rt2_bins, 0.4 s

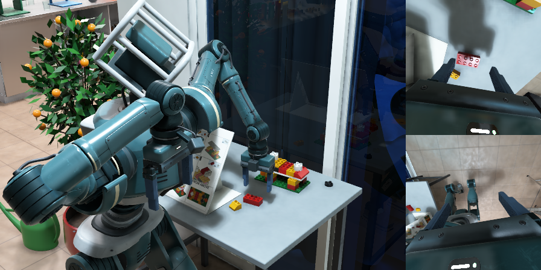R 279 -198 436, 0 0 -100, 1 -100 0, 110. L 129 487 71, 0 1 -100, 100 2 0, 80. Base. Camera 869 -947 988, -51 76 -41, 84 55 -3

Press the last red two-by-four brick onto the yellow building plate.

0 128 128 128 128 128 128 0 120 122 118 128 128 128 70 128 128 128
